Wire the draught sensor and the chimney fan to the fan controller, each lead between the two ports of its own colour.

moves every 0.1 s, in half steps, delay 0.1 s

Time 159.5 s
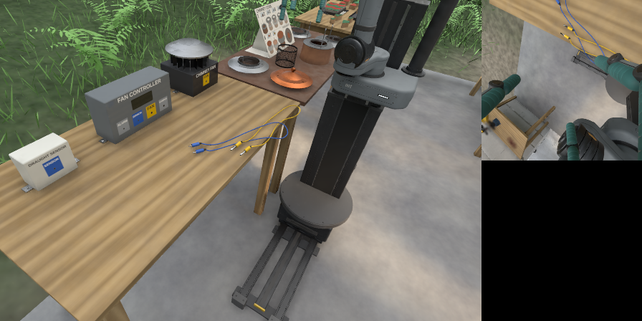C542 R551562494490587453443534575128e602510492

hold
B502500499
B508500497
B517500495
B526500492
B534500489
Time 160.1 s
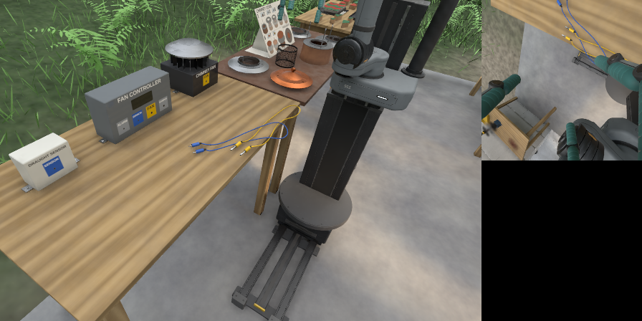C542 R548562492490587452444534575128e600510490

B541501486
B547502485
B553502483
B558502481
B562504480
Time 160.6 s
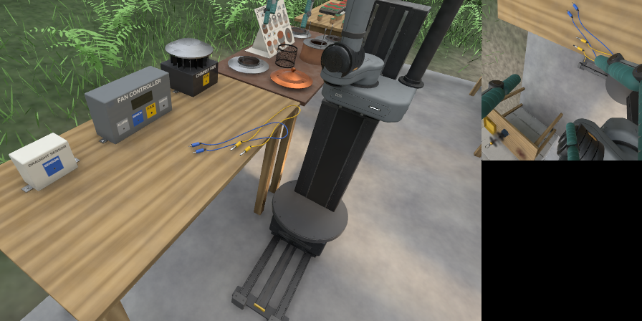C542 R533562474487587453448534578128e586510471

B565506479
B567506478
B569507477
B569509477
B567510478
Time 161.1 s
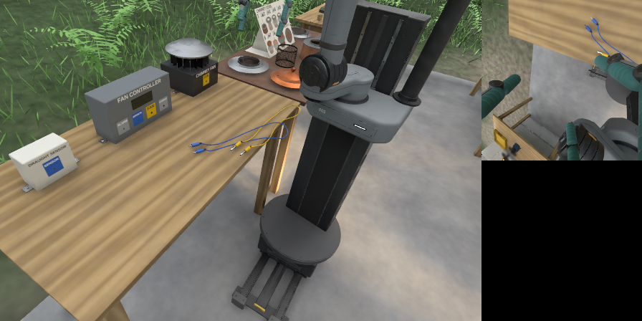C542 R512562451483587454455534582128e564510444

B564510479
B561511480
B557512481
B552511482
B546510484
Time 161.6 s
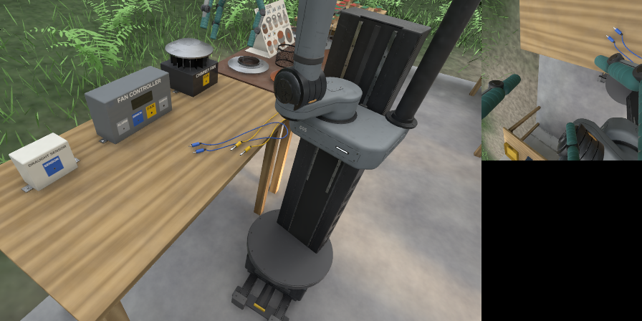C542 R492562428480587456461534586128e544510417

B539510487
B532509489
B525506492
B517504494
B509503497
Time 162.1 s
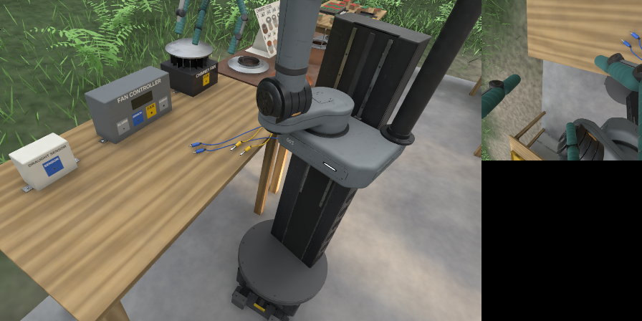C542 R482562415478588457465534587128e531510401

hold
hold
hold
hold
hold
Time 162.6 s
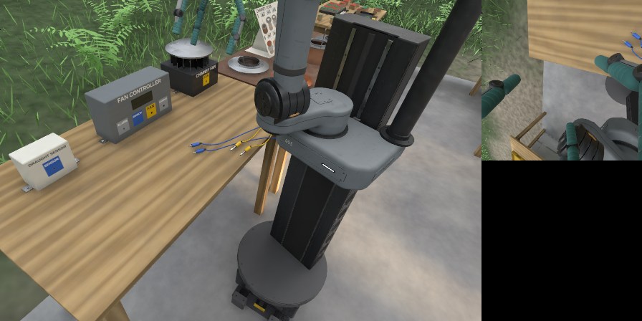C542 R482562415478587457465534587128e530510399

hold
hold
hold
E492502
E468507
E435514
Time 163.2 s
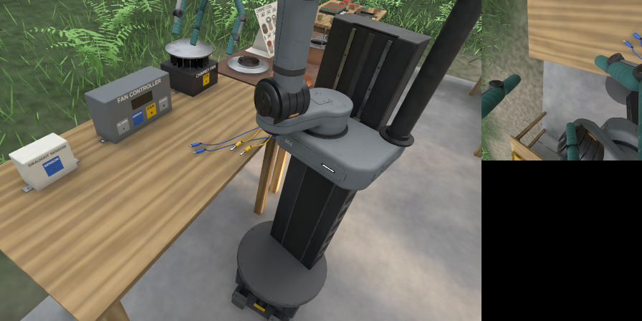C542 R481562415478587457466534587128e530510399

E406521
E392524
E396523
E420518
hold
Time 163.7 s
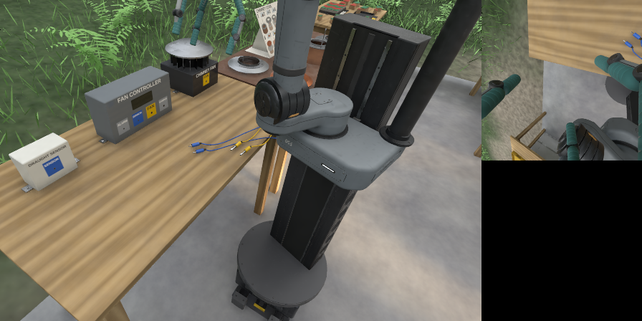C542 R481562415478587457466534587128e530510399

hold
hold
hold
hold
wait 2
R502502504504498498460
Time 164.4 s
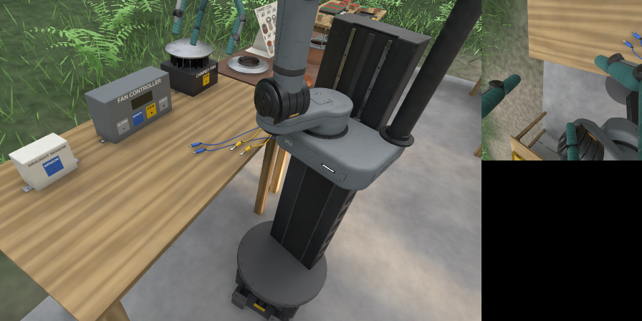C542 R481562415478587457466534587128e530510399

R502506510510494498460
R508516523523488496460
R515524537534482493460
R522528549542478490460
R526532558546474486460
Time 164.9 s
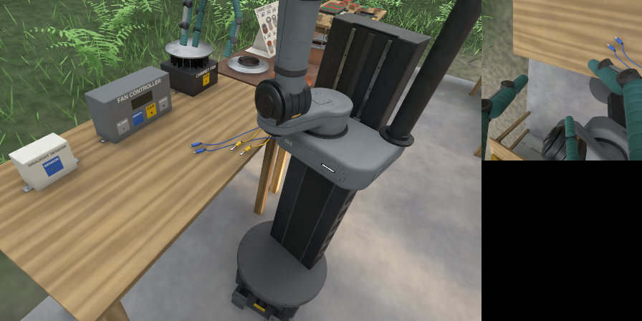C542 R483565420484594470459521589104e531510398

R529536564547472483460
R529538566545472482460
R530538568544472480460
R531540569543468479460
R531540569540466478464
